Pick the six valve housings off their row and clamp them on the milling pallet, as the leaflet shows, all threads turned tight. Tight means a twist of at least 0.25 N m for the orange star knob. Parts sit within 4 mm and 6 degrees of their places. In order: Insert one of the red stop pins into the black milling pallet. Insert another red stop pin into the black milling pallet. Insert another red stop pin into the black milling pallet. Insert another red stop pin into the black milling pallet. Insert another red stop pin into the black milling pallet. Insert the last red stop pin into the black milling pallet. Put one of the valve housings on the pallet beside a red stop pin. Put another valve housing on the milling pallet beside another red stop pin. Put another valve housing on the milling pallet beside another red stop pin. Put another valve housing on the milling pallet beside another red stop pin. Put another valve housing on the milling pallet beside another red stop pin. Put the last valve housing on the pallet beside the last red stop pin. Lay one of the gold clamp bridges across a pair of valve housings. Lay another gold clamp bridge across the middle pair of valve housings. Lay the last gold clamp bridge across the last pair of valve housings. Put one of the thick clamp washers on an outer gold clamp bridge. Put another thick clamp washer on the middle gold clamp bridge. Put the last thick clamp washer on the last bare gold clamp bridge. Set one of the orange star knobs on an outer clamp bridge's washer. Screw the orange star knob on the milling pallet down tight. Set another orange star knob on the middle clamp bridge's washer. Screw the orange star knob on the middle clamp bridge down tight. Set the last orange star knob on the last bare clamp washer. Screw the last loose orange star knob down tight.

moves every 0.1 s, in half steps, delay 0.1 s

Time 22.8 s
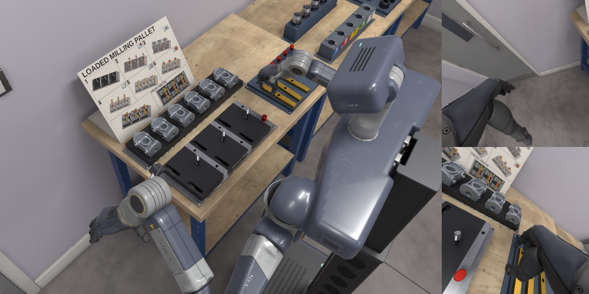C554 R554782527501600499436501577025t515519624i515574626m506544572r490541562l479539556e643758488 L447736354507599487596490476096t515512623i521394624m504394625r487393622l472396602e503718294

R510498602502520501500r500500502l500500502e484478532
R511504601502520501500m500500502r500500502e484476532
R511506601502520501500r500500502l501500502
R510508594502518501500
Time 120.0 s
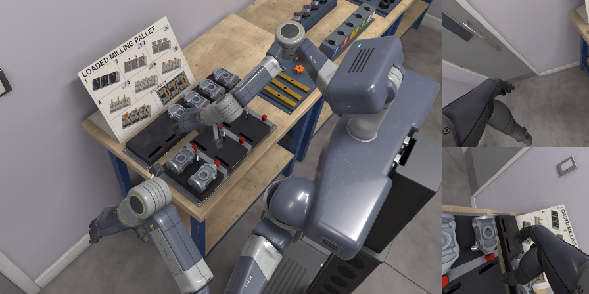C554 R484773464500594535400500499074t515502624i524591626m506591626r490540566l479539559e561705502 L447736354507599487596490476096t515512623i521394624m504394625r487393622l472396602e504718293

R485508559499462502500e552500531
R485508559499462502500e544500524
R485510559500462500500e536500518
R485510561500462500500e532512516
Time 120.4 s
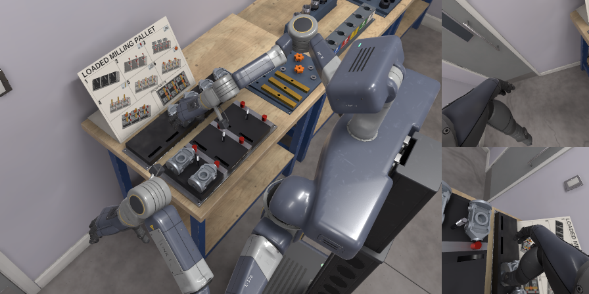C554 R480775477490594533404501471074t515502624i524591626m506591626r490540566l479539559e572703509 L447736354507599487596490476096t515512623i521394624m504394625r487393622l472396602e504718293

R485512561500462500500e527524514
R483514560499462502500
R483516560499462502500
R485518561500462500500
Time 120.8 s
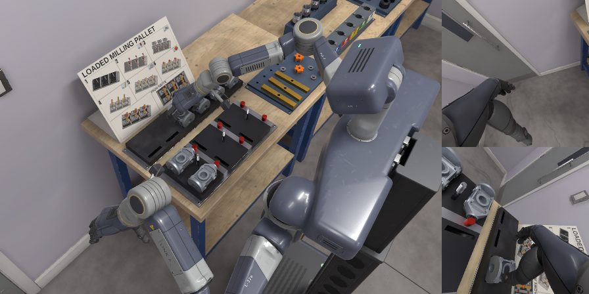C554 R475778490481594529416500445074t515502624i524591626m506591626r490540566l479539559e578709512 L447736354507599487596490476096t515512623i521394624m504394625r487393622l472396602e504718293

R484518556500464500500
R487520549502468501500
R493526532502476501500
R497530516500486500500
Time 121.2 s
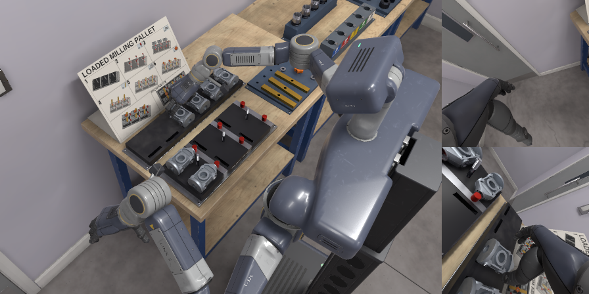C554 R472782502475594523432500427074t515502624i524591626m506591626r490540566l479539559e577723511 L447736354507599487596490476096t515512623i521394624m504394625r487393622l472396602e504718293

R499518506
R503506503
hold
hold
R503508499t500504500i500497500m500496500e499500497
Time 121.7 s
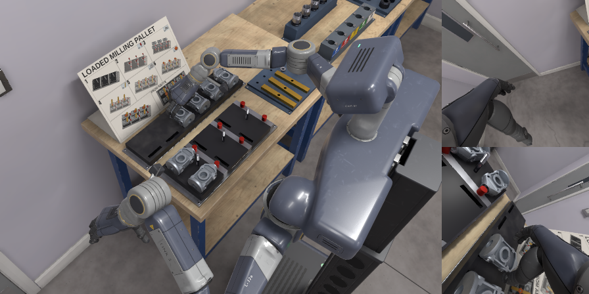C554 R471786503474594522435500424074t515502624i524591626m506591626r490540566l479539559e575727509 L447736354507599487596490476096t515512623i521394624m504394625r487393622l472396602e504718293

R503520499t500505500i500496500m500495500e495506496
R503528499i500496500e496514494
R503528499t500504500i500496500m500495500e499518493
R503522499t500504500i500496500m500495500e496512494
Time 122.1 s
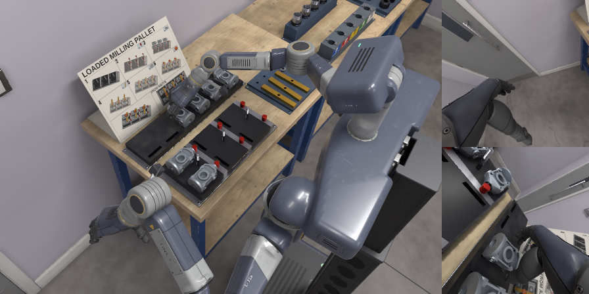C554 R471790503474594522435500424066t515506624i524588626m506587626r490540566l479539559e575728508 L447736354507599487596490476096t515512623i521394624m504394625r487393622l472396602e504718293

R503514499t500504500i500496500m500495500
R504508500t500504500i500495500m500494500
Rt500504500i500495500m500494500
Rt500504500i500495500m500499500
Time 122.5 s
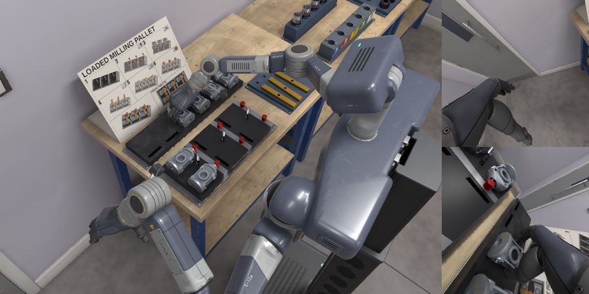C554 R471794503474594522435500424056t515511624i524582626m506581626r490540566l479539559e575730508 L447736354507599487596490476096t515512623i521394624m504394625r487393622l472396602e504718293

Rt500499500i500495500m500500499
Rt500506500i500497500m500495499r500500499
Rt501523496i499489498m499486496r500500497l500500498
Rt503539490i498482496m499480494
Rt504543487i498480496m499479493r500500497l501500497
